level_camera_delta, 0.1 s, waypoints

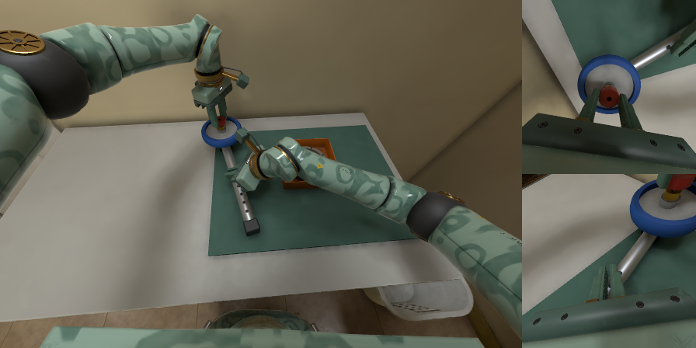R -85 456 319, -67 68 31, 40 -2 91, 6. L -126 393 474, -1 100 0, -45 -1 -89, 34. Base. Camera 510, 0 82 57, 100 0 0

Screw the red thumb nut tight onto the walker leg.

R501503500499500500502 L500500500499533500488 B501500500
